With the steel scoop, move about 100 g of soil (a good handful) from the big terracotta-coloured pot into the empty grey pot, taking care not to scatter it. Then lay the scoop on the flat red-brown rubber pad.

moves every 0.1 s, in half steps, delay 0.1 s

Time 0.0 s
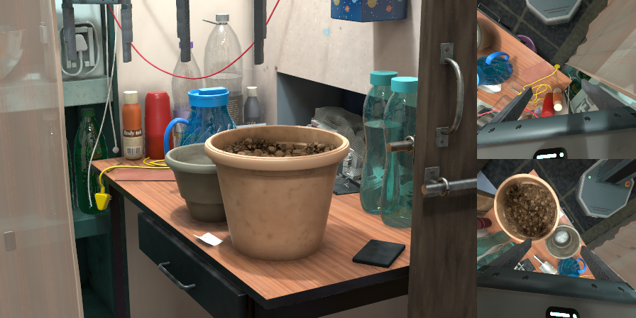C515 R495552606500600500405500530128e520496526 L423564702500600500405500530128e342504675

R496498498 L496498498
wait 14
R504506506500496500460
R510518516501492498460
R521540533501482498460
R533558550501474498460 L498498499
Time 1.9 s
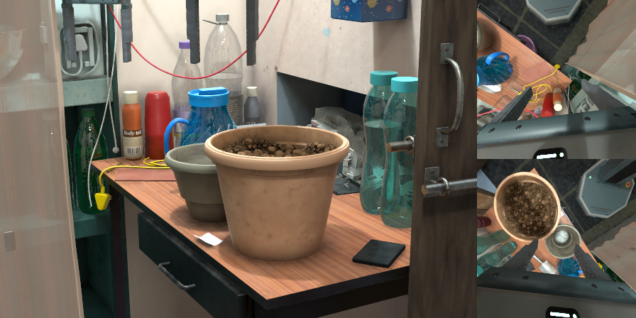C515 R496554607500600500404500528088e519497526 L423564702500600500405500530128e342504675

R542576564501468498462
R549586572501464498500
R550592577502460496500
R551592580502458496500
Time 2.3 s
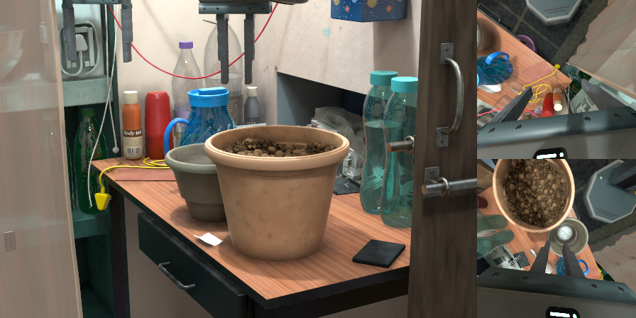C515 R503565617500600500401500512032e518509534 L423564702500600500405500530128e342504675

R551592580503458495500
R552592578503460495500
R554594579503460495500
R554594579503460495500
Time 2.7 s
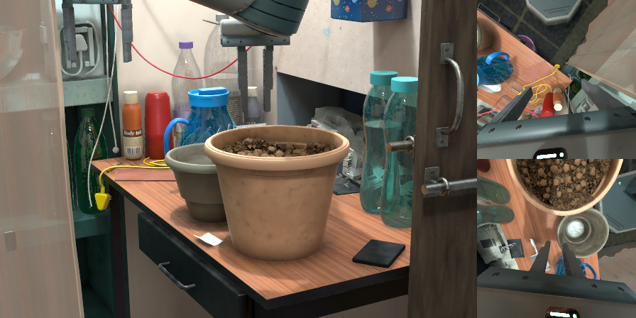C515 R512582631500600500401500487032e514520546 L423564702500600500405500530128e342504675

R553594581503458495500
R551592580503460495500
R551590575503462495500
R548588569503466495500
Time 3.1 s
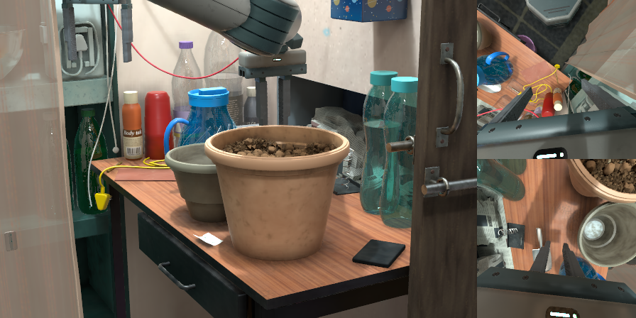C515 R521598645501600501407502464032e509528559 L423564702500600500405500530128e342504675

R540582554503472495500
R529572540503480495500
R518554522
R510534512
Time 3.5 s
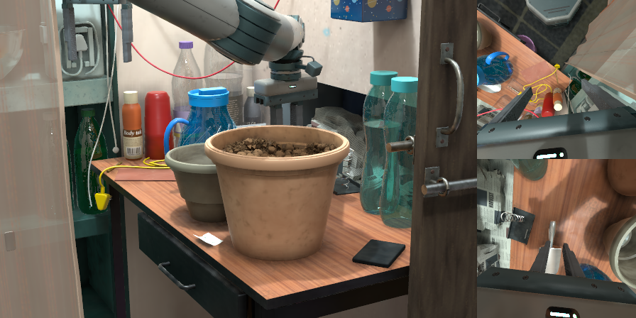C515 R528613655502600502414503448032e503533572 L423564702500600500405500530128e342504675

R505516503
hold
hold
R498498499
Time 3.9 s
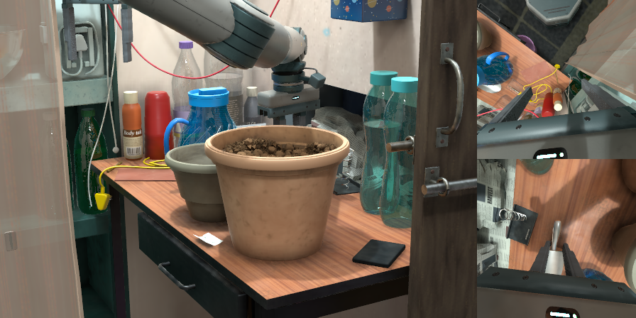C515 R530618657503600503415504447032e502535575 L423564702500600500405500530128e342503675

R498498499500500500500
hold
hold
hold
hold
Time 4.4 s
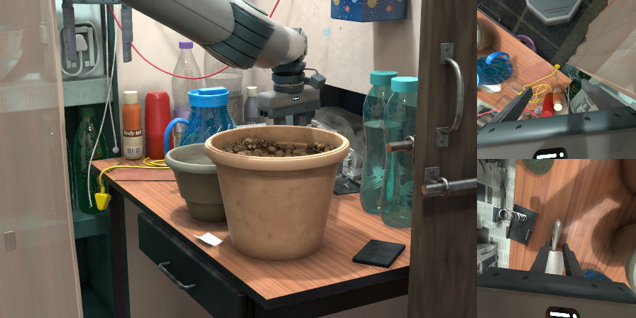C515 R530618657503600503415504447032e502535575 L423564702500600500405500530128e342504675

hold
R495494497
R495492497
hold
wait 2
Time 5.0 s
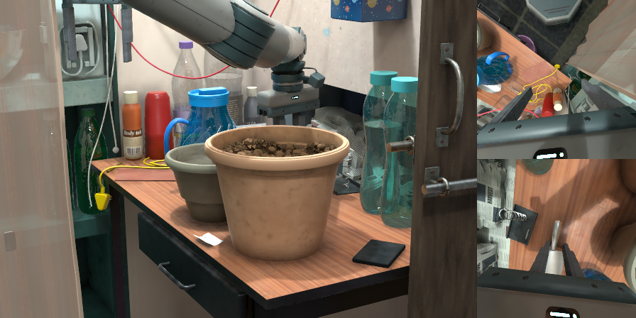C515 R529618657503600503415504447032e502535574 L423564702500600500405500530128e342503675

R500506500500500500497
R502516501
R503532504
R504542505498498499500
R502546505
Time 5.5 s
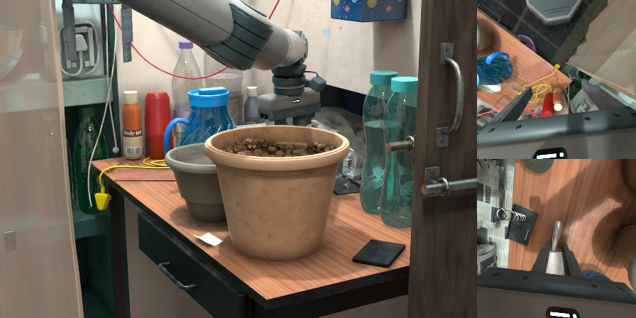C515 R530621657503600502415504447029e501536576 L423564702500600500405500530128e342503675

R499540506
R495530506500500500500
R491520509
R491510509
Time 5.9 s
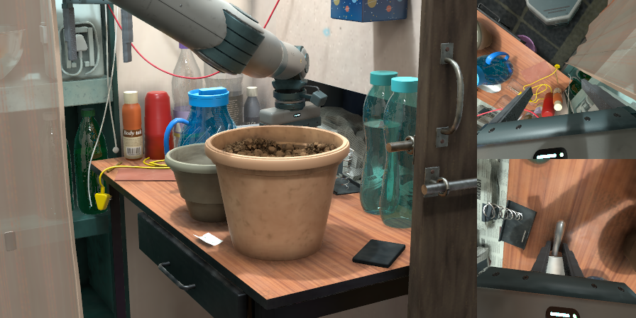C515 R530628659503600502416503446029e497538581 L423564702500600500405500530128e342503675

R491504509
hold
hold
hold
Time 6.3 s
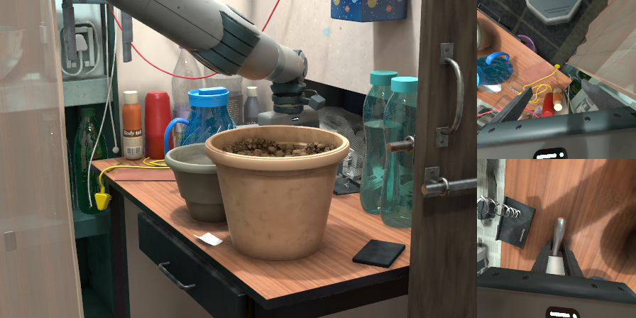C515 R530630660503600501416503446029e496539583 L423564702500600500405500530128e342503675

R497498501501500498471
hold
hold
hold
